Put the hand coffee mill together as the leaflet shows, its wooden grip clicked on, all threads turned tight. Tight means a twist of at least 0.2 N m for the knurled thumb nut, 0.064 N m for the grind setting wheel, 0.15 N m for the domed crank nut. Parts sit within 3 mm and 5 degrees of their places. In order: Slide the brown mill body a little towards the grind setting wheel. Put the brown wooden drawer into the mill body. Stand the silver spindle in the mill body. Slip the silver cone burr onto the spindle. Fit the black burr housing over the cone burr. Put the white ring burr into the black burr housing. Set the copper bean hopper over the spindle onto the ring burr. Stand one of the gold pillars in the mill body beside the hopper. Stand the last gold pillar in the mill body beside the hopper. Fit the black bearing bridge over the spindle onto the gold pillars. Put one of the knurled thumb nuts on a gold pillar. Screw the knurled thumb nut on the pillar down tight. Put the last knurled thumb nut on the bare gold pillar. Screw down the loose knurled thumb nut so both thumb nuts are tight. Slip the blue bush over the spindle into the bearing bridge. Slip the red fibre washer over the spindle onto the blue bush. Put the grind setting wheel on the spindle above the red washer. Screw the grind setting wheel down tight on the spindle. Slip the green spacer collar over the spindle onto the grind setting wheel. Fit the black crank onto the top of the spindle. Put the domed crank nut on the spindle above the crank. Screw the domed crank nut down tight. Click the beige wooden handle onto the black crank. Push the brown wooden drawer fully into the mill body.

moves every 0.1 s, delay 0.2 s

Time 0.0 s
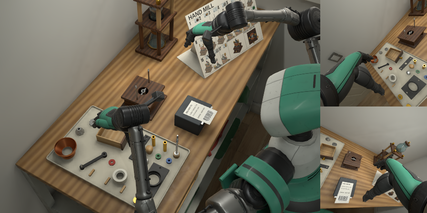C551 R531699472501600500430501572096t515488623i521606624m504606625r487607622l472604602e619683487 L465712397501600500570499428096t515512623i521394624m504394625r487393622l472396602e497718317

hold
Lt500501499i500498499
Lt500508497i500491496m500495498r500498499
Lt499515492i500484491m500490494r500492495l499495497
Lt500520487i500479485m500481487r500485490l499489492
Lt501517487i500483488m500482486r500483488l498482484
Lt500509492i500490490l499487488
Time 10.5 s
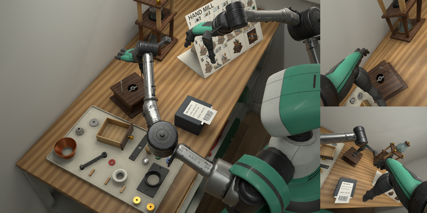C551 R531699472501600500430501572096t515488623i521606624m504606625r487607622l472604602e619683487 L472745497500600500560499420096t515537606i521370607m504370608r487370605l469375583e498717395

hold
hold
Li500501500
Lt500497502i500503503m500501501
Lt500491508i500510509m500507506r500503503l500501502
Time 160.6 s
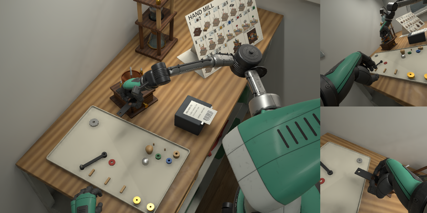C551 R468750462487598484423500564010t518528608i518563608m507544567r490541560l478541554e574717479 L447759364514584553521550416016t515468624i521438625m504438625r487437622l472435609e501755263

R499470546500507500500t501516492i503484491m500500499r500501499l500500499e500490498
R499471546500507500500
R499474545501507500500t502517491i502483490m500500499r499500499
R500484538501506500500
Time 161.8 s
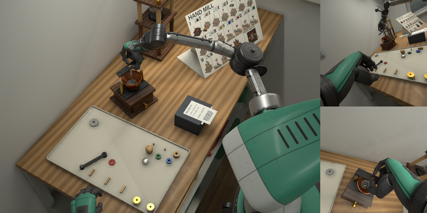C551 R468737493485598486433500574010t517529608i519562609m507545564r490542557l479541552e573714478 L447759364514584553521550416016t515468624i521438625m504438625r487437622l472435609e501755263

R501500500498500501500
R501500501496499504500
R501501502493498507500
R502502502489497509500
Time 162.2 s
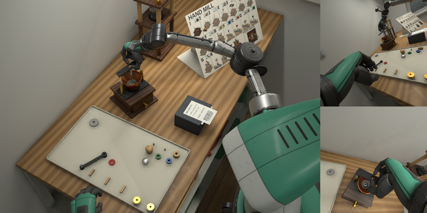C551 R467738493482597484433500574010t518528608i518562609m507545564r489543557l478542551e574715478 L447759364514584553521550416016t515468624i521438625m504438625r487437622l472435609e501755263

R502504502488496509500
R502507502490497508500
R501512501494498506500
R500516500
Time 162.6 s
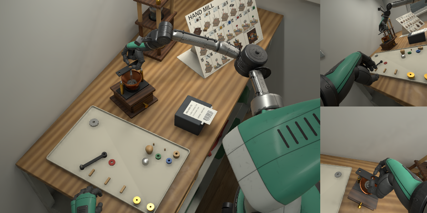C551 R468740493471590468429502571010t518528608i518562609m507545564r489543557l478542551e579718479 L447759364514584553521550416016t515468624i521438625m504438625r487437622l472435609e501755263

R500517500
R500515500
R501510500
hold
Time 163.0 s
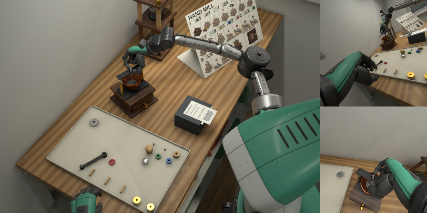C551 R467746493470589467429502570010t518528608i518562609m507545564r489543557l478542551e582721480 L447759364514584553521550416016t515468624i521438625m504438625r487437622l472435609e501755263

hold
hold
R500500500
R500503500
R500505500
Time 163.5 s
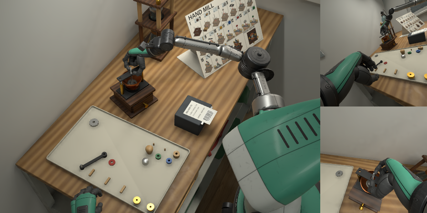C551 R468747493470589467429502570010t518528608i518562609m507545564r489543557l478542551e582721480 L447759364514584553521550416016t515468624i521438625m504438625r487437622l472435609e501755263

R500505500
R500505499501500498500
R500499500500500500500
hold
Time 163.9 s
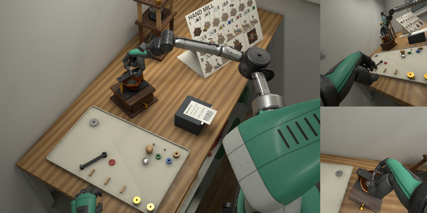C551 R468748493470590467429502570010t518528608i518562608m507545564r489543557l478542551e582721480 L447759364514584553521550416016t515468624i521438625m504438625r487437622l472435609e501755263

Rt501523485i505479487m500500499r500500499
hold
hold
hold
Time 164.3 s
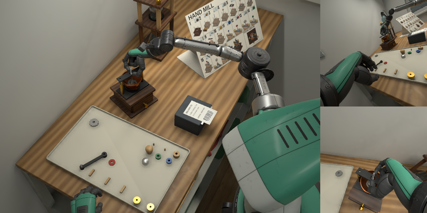C551 R467748493470589467429502570010t517529608i518562609m507545563r490543556l478542551e582721480 L447759364514584553521550416016t515468624i521438625m504438625r487437622l472435609e501755263

R500500499500500499500
R500500499500499499500
R500500499500498500500
R500500499500498500500
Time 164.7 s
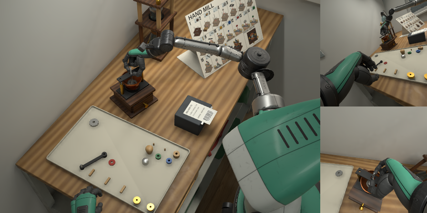C551 R467748493471590467428502570010t517529608i518563609m507545563r490543556l478542551e582721480 L447759364514584553521550416016t515468624i521438625m504438625r487437622l472435609e501755263

R500500500500498500500
R500500500501498500500
R500500500501498500500
R501499499500498501500
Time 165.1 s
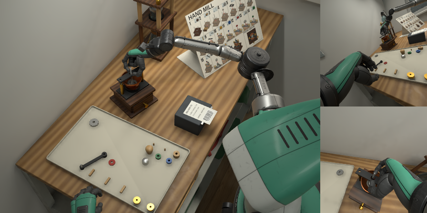C551 R467748493471590466427502568010t517529608i518563609m507545563r490543556l478542551e582721480 L447759364514584553521550416016t515468624i521438625m504438625r487437622l472435609e501755263

R501499499500498501500
R501500499
R500500500501498500500
R500500500
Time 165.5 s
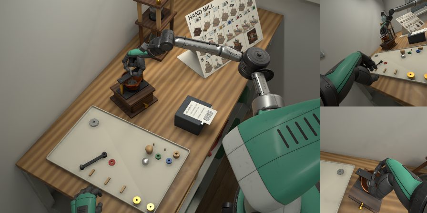C551 R468748493471590466425501566010t517529608i518563609m507545563r490543556l478542551e582722480 L447759364514584553521550416016t515468624i521438625m504438625r487437622l472435609e501755263

hold
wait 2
R500500500
R500501500
R500502500500500499500
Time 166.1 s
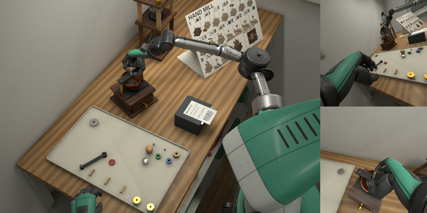C551 R468749493472590466424501565010t517529608i518563609m507545563r490543556l478542551e582722480 L447759364514584553521550416016t515468624i521438625m504438625r487437622l472435609e501755263

R500503499502500498500
R500503499504500497500
R500504499506500495500
R500503499507500494500
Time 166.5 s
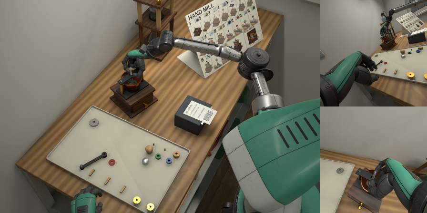C551 R468750493475592469424501565010t517529608i518563609m507545563r490543556l478542551e581721480 L447759364514584553521550416016t515468624i521438625m504438625r487437622l472435609e501755263

R500503499508500493500
R499503499508500493500
R499504499508500494500
R500503499506500495500
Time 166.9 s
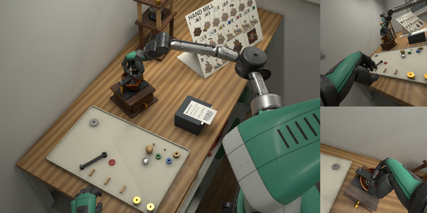C551 R468752493483596478424501565010t518529608i518563609m507545563r490543556l478542551e578720480 L447759364514584553521550416016t515468624i521438625m504438625r487437622l472435609e501755263

R500500500500500500500
hold
hold
hold
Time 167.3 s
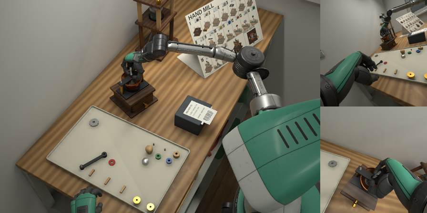C551 R468752493485597481424501566010t518529608i517563609m507545563r490543556l478542551e577720479 L447759364514584553521550416016t515468624i521438625m504438625r487437622l472435609e501755263

R500498500
hold
Rt500522486
Rt499511494i502489494
Rt500499500i500499500
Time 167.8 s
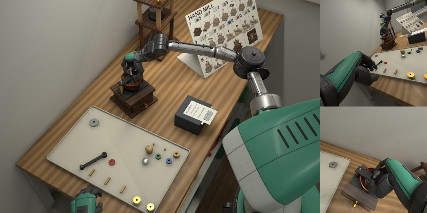C551 R468752493485597481424501565010t518529608i517563609m507545563r490543556l478542551e577720479 L447759364514584553521550416016t515468624i521438625m504438625r487437622l472435609e501755263

Ri500501500
Rt500498500i500502500
Rt500497500i499505500m500500502r500499501l500499501
Rt500498499i500505499m500499506r500498504l500500503
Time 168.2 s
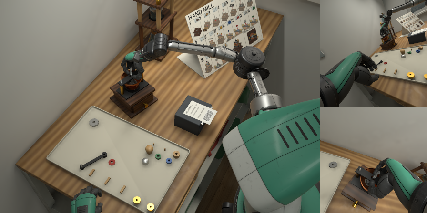C551 R467752493485597481424501565011t517528608i517563609m507545563r490543556l478542551e577720479 L447759364514584553521550416016t515468624i521438625m504438625r487437622l472435609e501755263

Ri500503499m500498507l500499504
Ri500501499m499499507r500499507l501497504
Rm499500506l501498504
Rt500501499r500500504l501499504
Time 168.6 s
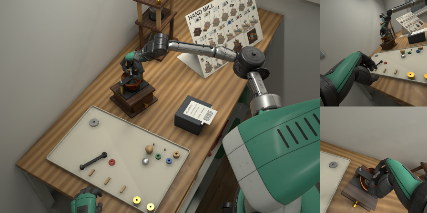C551 R468752493485597481424501565014t518526607i517568609m507543569r490541560l478541554e577720479 L447759364514584553521550416016t515468624i521438625m504438625r487437622l472435609e501755263

Rr500500502
Rr500500502
Ri500499499l500500501
R500494500
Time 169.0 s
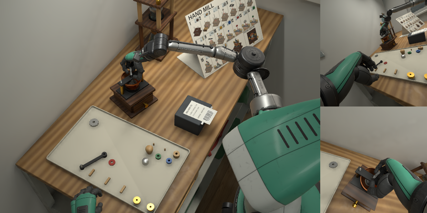C551 R468752493485597481424501565014t518527606i517568608m506543574r490540566l479539559e577720479 L447759364514584553521550416016t515468624i521438625m504438625r487437622l472435609e501755263

R501484500
R501468499
R501455498t500499500i500501500
R502459486501497500500t500497500i500502500
R505476469502493500500
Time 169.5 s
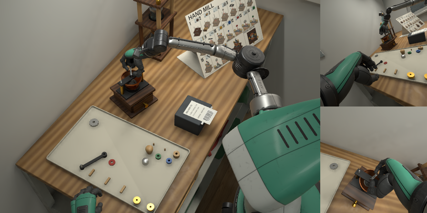C551 R468741493484597481424501565014t518527606i517568607m506543574r490541566l478539560e575717479 L447759364514584553521550416016t515468624i521438625m504438625r487437622l472435609e501755263

R507496456503489499500
R509510450503487499500e510502501
R509518448503487499500e510503502
R509519448502487500500e508503501
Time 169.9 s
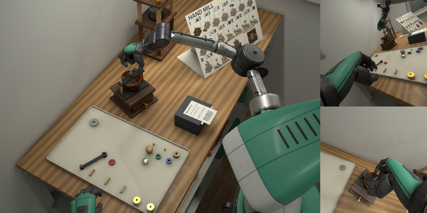C551 R470736477488598483416499555017t518524606i517569608m506543574r490541566l478539560e577717479 L447759364514584553521550416016t515468624i521438625m504438625r487437622l472435609e501755263

R509519448502487499500
R509519448503487499500t499500500
R508518447503487499500
R508518447503487500500
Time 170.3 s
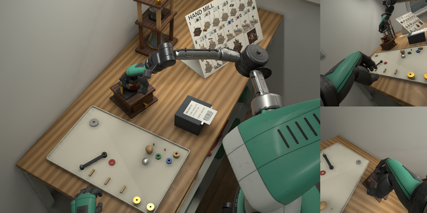C551 R473743458491598485409498541017t518524606i517569608m506543574r490541566l478539560e579718479 L447759364514584553521550416016t515468624i521438625m504438625r487437622l472435609e501755263

R509518447502487500500
R509519448502487499500
R509519448503487499500e485495498
R509519448503487499500
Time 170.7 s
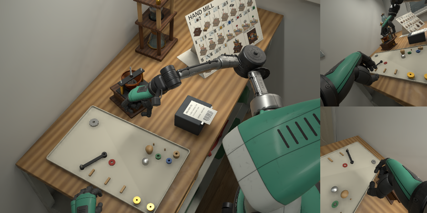C551 R477752434494599488402497521017t517524606i517569608m506543574r490541566l478539560e575719479 L447759364514584553521550416016t515468624i521438625m504438625r487437622l472435609e501755263

R509518447503487500500
R509519447503487500500
R509519447503487499500
R509519447502488499500e468495488
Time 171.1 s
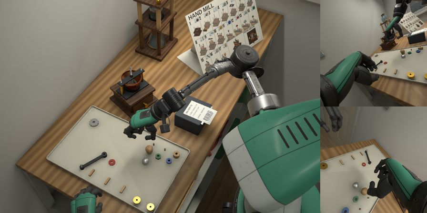C551 R481760413497600492400497502017t517524606i517569608m506543574r490541566l478539560e566717477 L447759364514584553521550416016t515468624i521438625m504438625r487437622l472435609e501755263

R509518447502488500500e466493484
R509518448503487500500
R510518448503487500500
R510519449503488499500
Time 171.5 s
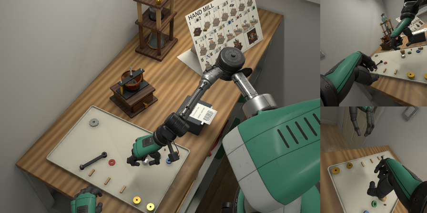C551 R484767391499600496401498485017t517524606i517569608m506543574r490541566l478539560e552715471 L447759364514584553521550416016t515468624i521438625m504438625r487437622l472435609e501755263

R508516455502489500500
R506512465501491500500e475501479
R505508476501494500500e483498484
R503505485
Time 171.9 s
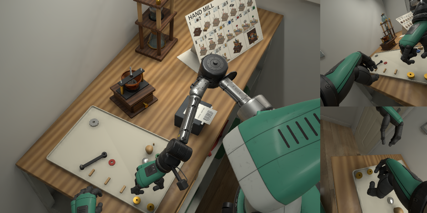C551 R487774375500600499404500471017t517524606i517569608m506543574r490541566l478539560e538716461 L447759364514584553521550416016t515468624i521438625m504438625r487437622l472435609e501755263

R501502493500498500500
hold
R501499500
R501499500
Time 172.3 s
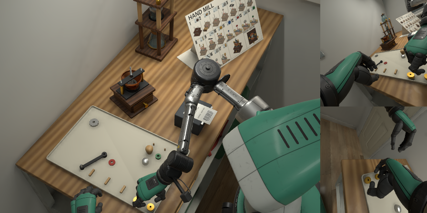C551 R488776369500600500406500466017t517524606i517569608m506543574r490541566l478539560e535715459 L447759364514584553521550416016t515468624i521438625m504438625r487437622l472435609e501755263

hold
R500504500
R499512501
R499519502
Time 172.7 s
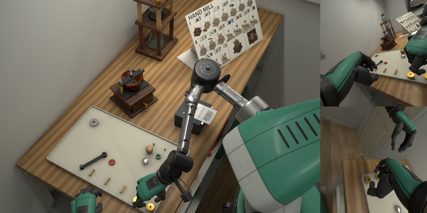C551 R488776369500600500406500466017t517524606i517569608m506543574r490541566l478539560e535716459 L447759364514584553521550416016t515468624i521438625m504438625r487437622l472435609e501755263

R499523501
R500520501
R500512500
hold
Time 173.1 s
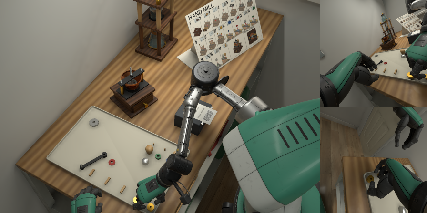C551 R488784370500600500406500466017t517524606i517569608m506543574r490541566l478539560e534720459 L447759364514584553521550416016t515468624i521438625m504438625r487437622l472435609e501755263

hold
hold
R500500500t501505500i501495500
hold
Ri500495500
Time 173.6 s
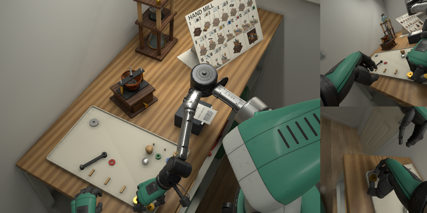C551 R488786370500600500406500466016t517525606i517568608m506543574r490541566l478539560e534721459 L447759364514584553521550416016t515468624i521438625m504438625r487437622l472435609e501755263

Rt500497500i500495500
Rt500498500i500499500
Rt500502499i501497498m500500499r500500498l500500498
Rt500506498i501496497m500500497r500500497l501500497
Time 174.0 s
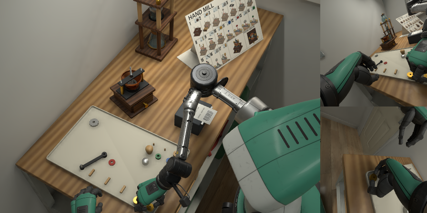C551 R488786370500600500406500466012t517526606i518564608m506543574r490541566l478539560e534721459 L447759364514584553521550416016t515468624i521438625m504438625r487437622l472435609e501755263

Rt500504499i500497498
Rt500505498i500494498m500500497r500500497l501501497
Rt500503499i501495499m500500497r500500497
Rt500501499i501496499m500500497l500500498
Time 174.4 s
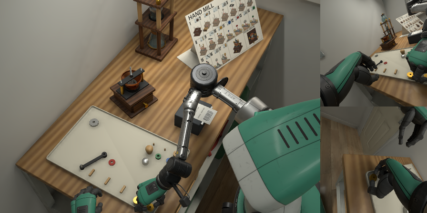C551 R488786370500600500406500466011t517528606i518564607m506543571r490540563l479539556e534721458 L447759364514584553521550416016t515468624i521438625m504438625r487437622l472435609e501755263

Rm501500497r500500497l500501498
Rm500501498r500501498
R500494500
R500484501e503489502
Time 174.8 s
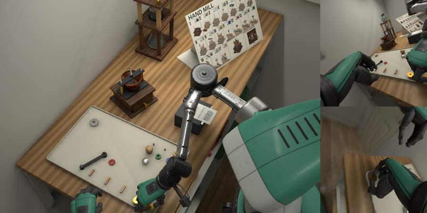C551 R488786370500600500406500466011t518528606i518564608m506544567r490541560l479540554e534721459 L447759364514584553521550416016t515468624i521438625m504438625r487437622l472435609e501755263

R498472509e510483507
R495464521
R491465535500501500500
R488473545
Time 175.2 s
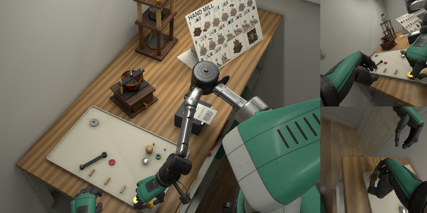C551 R487778372500600500406500466011t518528606i518564608m506544566r490541559l479541553e538716462 L447759364514584553521550416016t515468624i521438625m504438625r487437622l472435609e501755263

R486479550
R486480552t500503499i501495498r500501499e535501521
R486480551m500500499l500500499e533498517
R487481551500501500500i500495498m500500498r500501498
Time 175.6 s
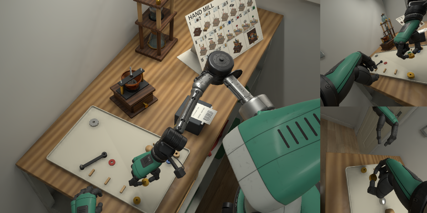C551 R482767390500600500406500467011t518528606i518564608m506544566r490541559l479541553e553715471 L447759364514584553521550416016t515468624i521438625m504438625r487437622l472435609e501755263

R487480551t500502499i500497499m500500499r500500499
R487481551501501500500
R486480551m500500501r500500501l500500501
R486480550
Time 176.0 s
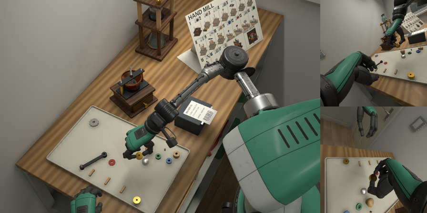C551 R477759411500600499405500468011t518528607i518564608m506544565r490542558l478541552e564716476 L447759364514584553521550416016t515468624i521438625m504438625r487437622l472435609e501755263

R487481550500501499500t499502498i500496498
R487480550i501495498
R486481551t500503498m500500499r500500499l501500499e502496501
R486481551t500504498i501494498m500500498r500501498e500495499
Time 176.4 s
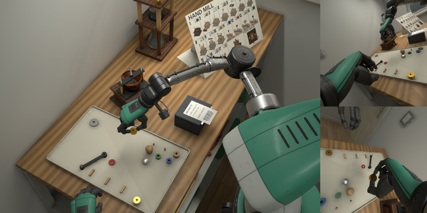C551 R471750435500600499405500469011t517528607i518564608m506544566r490542559l478541553e568717477 L447759364514584553521550416016t515468624i521438625m504438625r487437622l472435609e501755263

R486480550501501500500i501493497l500501498
R487480550t500505497m500501498r500501498
R487480550
R487481550
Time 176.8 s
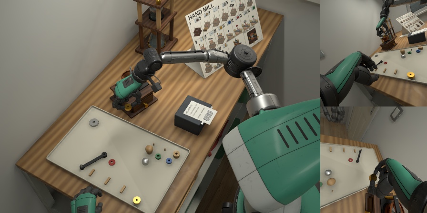C551 R465742456500600500405500469011t518528607i518564608m506545564r490543557l478542551e567715477 L447759364514584553521550416016t515468624i521438625m504438625r487437622l472435609e501755263

R486481550500501500500
R486483550e478491491
R489495542e482493492
R493512528
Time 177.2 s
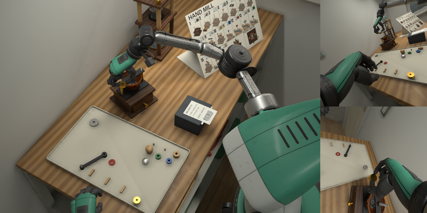C551 R460735476500600499405500470012t518528607i518564608m506545563r490543556l478542551e559713474 L447759364514584553521550416016t515468624i521438625m504438625r487437622l472435609e501755263

R496524515
R498523506t500504497i501494497
R500517502t500502498i501496498
R501510500m500499502r500499501l501499501
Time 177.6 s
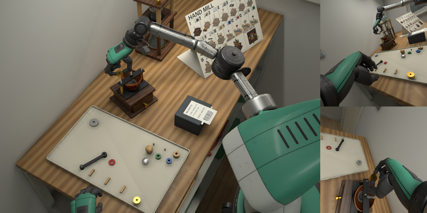C551 R457742484500600499405500470012t518528607i518564608m506545563r490543556l478542551e556715473 L447759364514584553521550416016t515468624i521438625m504438625r487437622l472435609e501755263

R501505499t499501499r500499502l501499502
Rm500499503
R500500500r500500502
hold
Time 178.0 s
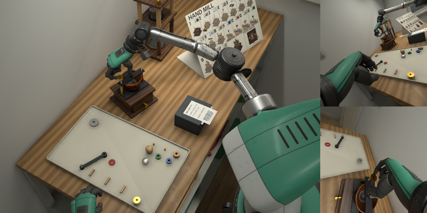C551 R458745484500600500405500470011t518528607i518564608m506544565r490542558l479541552e557716474 L447759364514584553521550416016t515468624i521438625m504438625r487437622l472435609e501755263

hold
R501501500
R501503500
R501505500
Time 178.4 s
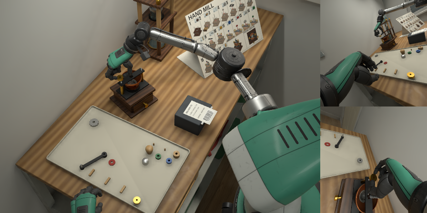C551 R458746484500600500405500470011t517528607i518564608m506544566r490542559l479541553e557716474 L447759364514584553521550416016t515468624i521438625m504438625r487437622l472435609e501755263

R501506500500500501500
R500506500
R500505500
R500505499
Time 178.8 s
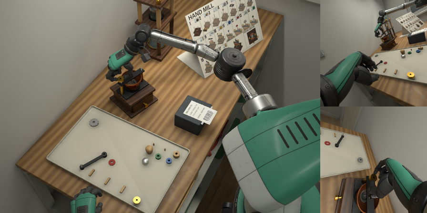C551 R458748485499600500405499470011t517528607i518564608m506544566r490542559l479541553e558717474 L447759364514584553521550416016t515468624i521438625m504438625r487437622l472435609e501755263

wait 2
Rt500502498
Rt500501499i500498499
Rt500499500i500500501
Ri500501500
Rt500498500i500502500
Rt500497500i500503500
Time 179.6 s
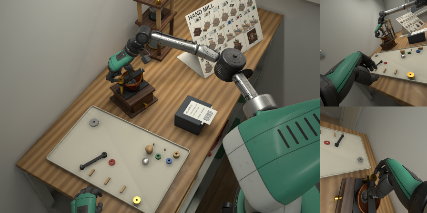C551 R458749484499600500405499470012t517527607i518564608m506544566r490542559l479541553e559718474 L447759364514584553521550416016t515468624i521438625m504438625r487437622l472435609e501755263

hold
Ri500502500m500500501r500500501l500500501
Rt500501500i499502500m500499504r500498503l500498502
Rt500501500m500500505r500499504l500498503
Rm500500505r500499504l500498503
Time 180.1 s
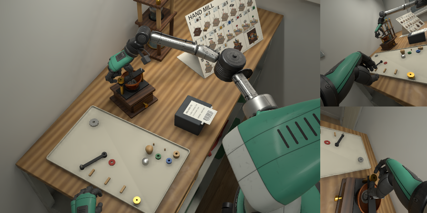C551 R458749484499600500405499470016t517525607i518568608m506543569r490541561l479540555e559718474 L447759364514584553521550416016t515468624i521438625m504438625r487437622l472435609e501755263

Rm500500504r500499503l500500502
Rr500500502l501500502
Rr500500502
R501492500l500500502
R501479500
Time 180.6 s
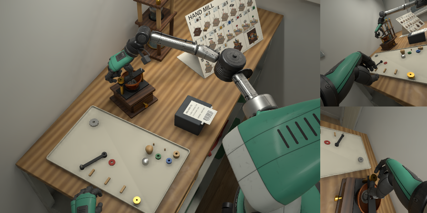C551 R458749484499600500405499470016t517525607i517569608m506543574r491540565l479539558e559718474 L447759364514584553521550416016t515468624i521438625m504438625r487437622l472435609e501755263

R501463500
R500450499e488478491
R500449499
R501457499
